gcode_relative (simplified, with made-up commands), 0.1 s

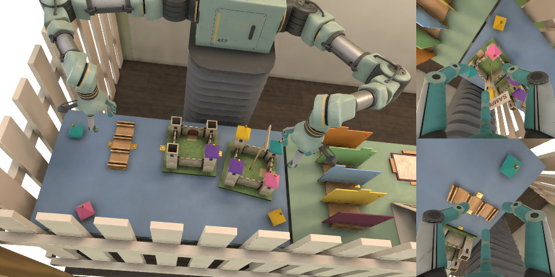R 374 -448 163, -1 0 -100, -100 -3 1, 67, tips 0 -42 147, 36 21 147, -36 21 147. L 505 197 288, 0 0 -100, 92 -39 0, 68, tips 0 42 147, 36 -21 147, -36 -21 147. Base. Camera 952 -149 1129, -49 8 -87, -4 99 11

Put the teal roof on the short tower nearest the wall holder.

T1 G91 G1 X-4.1 Y-21.5 Z-7.5 A0.0 B0.9 C0.0 S67.8
T2 G91 G1 X0.0 Y0.0 Z0.0 A0.0 B0.0 C0.0 S68.9
